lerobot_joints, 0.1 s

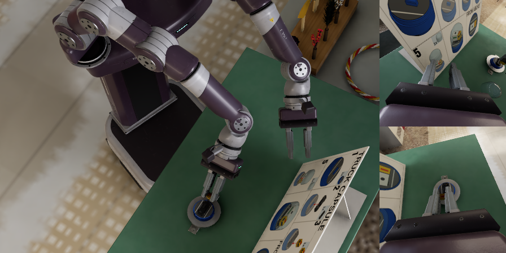R joints -21 41 55 35 125 -62 123, 574 -163 79, 28 -67 -69, -93 -37 -1, 16. L joints 0 22 84 23 -98 -28 -104, 644 85 114, 65 -47 -60, -58 -81 0, 34. Torso joints 748. Camera 1112 -473 1614, -42 22 -88, 60 80 -8
{"right_j1.pos": -21.3, "right_j2.pos": 41.4, "right_j3.pos": 55.2, "right_j4.pos": 35.1, "right_j5.pos": 124.6, "right_j6.pos": -62.2, "right_j7.pos": 123.5, "right_grip.pos": 17, "left_j1.pos": -0.1, "left_j2.pos": 22.3, "left_j3.pos": 83.7, "left_j4.pos": 22.5, "left_j5.pos": -97.7, "left_j6.pos": -28.1, "left_j7.pos": -104.3, "left_grip.pos": 36, "t1.pos": 748.1}

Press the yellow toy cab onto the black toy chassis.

{"right_j1.pos": -20.8, "right_j2.pos": 41.3, "right_j3.pos": 55.4, "right_j4.pos": 35.2, "right_j5.pos": 124.3, "right_j6.pos": -61.7, "right_j7.pos": 123.4, "right_grip.pos": 0, "left_j1.pos": -0.1, "left_j2.pos": 22.3, "left_j3.pos": 83.7, "left_j4.pos": 22.5, "left_j5.pos": -97.7, "left_j6.pos": -28.1, "left_j7.pos": -104.3, "left_grip.pos": 36, "t1.pos": 748.1}
